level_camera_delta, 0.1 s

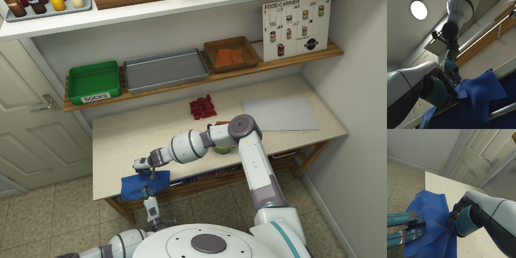R -312 1199 545, -2 100 0, -95 -2 32, 0, tips 19 57 150, 30 66 153, 6 66 154. L -290 1234 454, -40 38 84, 17 93 -34, 0, tips 16 -48 154, 29 -61 154, 5 -64 155. Base. Camera 2036, -2 81 58, 100 2 0

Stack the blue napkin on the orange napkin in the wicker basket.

R500499500t505515493i499487494m500494497 L500497499t508470488i499518492m501511495 B500500500
